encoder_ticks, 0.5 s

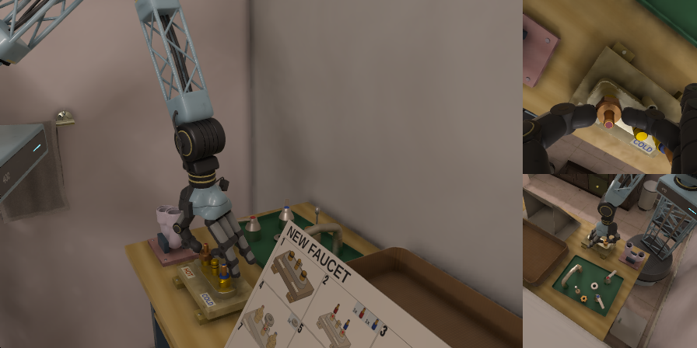R joints -16 44 -27 123 51 24 -17, 583 -66 880, 0 1 -100, 81 -58 0, 28, tips 0 -27 158, 30 101 174, 0 24 160, -30 95 176. Torso joints 592. Camera 598 -1047 1453, 11 93 -36, 99 -12 -1
1871,2547,1740,3452,2629,2325,1850,28,0,-27,158,30,101,174,0,24,160,-30,95,176,592

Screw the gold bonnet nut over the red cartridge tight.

1887,2542,1760,3453,2602,2314,1790,30,0,-28,158,30,101,175,0,24,161,-30,95,176,592
